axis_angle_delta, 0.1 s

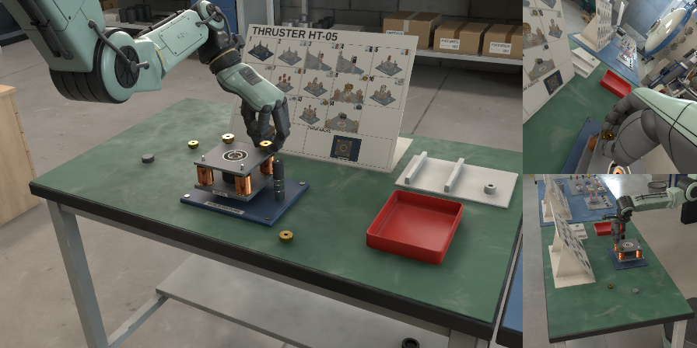R 604 120 109, 1 1 -100, 16 -99 -1, 16, tips 20 39 148, 31 73 149, 8 75 150, -13 52 67. Base. Camera -84 -589 565, 61 64 -47, 71 -71 -5

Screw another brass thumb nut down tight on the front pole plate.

position: 0.0 -0.1 0.0; rotation: -0.02 0.03 -1.00 20.0; gripper: 0.1; thumb: 0.0 1.4 -0.4; index: -0.1 -0.7 -0.3; middle: -0.1 -0.8 -0.3; ring: 0.0 0.0 0.0
base: 0.0 0.0 0.0
